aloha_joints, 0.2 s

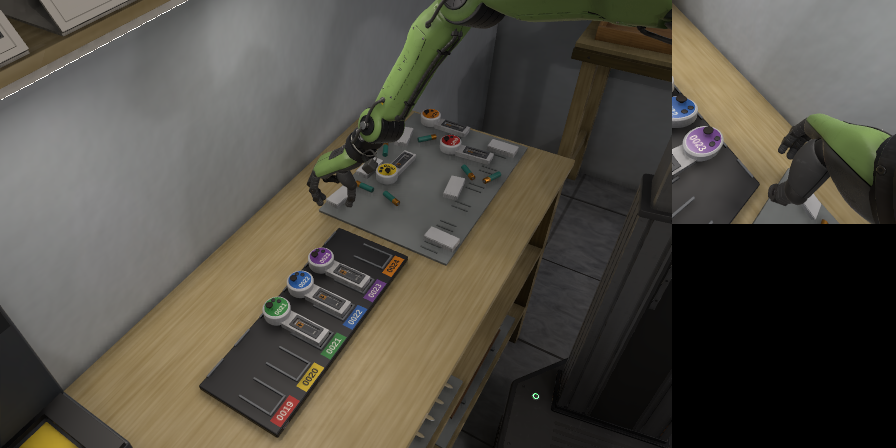R joints -64 62 63 -14 137, -4 -704 98, -1 3 -100, 10 -99 -3, 46, tips 15 16 124, 24 77 126, 6 77 125, -10 40 66. Torso joints 858. Base. Camera 824 -298 918, -64 -32 -70, -39 92 -5
[-1.114, 1.075, 1.091, -0.236, 2.392, 0.48, 0.015, 0.016, 0.124, 0.024, 0.077, 0.126, 0.006, 0.077, 0.125, -0.010, 0.040, 0.066, 0.858, 0.000, 0.000, 0.000]

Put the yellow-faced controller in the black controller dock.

[-1.113, 1.072, 1.086, -0.231, 2.389, 0.48, 0.015, 0.016, 0.124, 0.024, 0.077, 0.125, 0.006, 0.077, 0.125, -0.010, 0.040, 0.066, 0.858, 0.000, 0.000, -0.019]
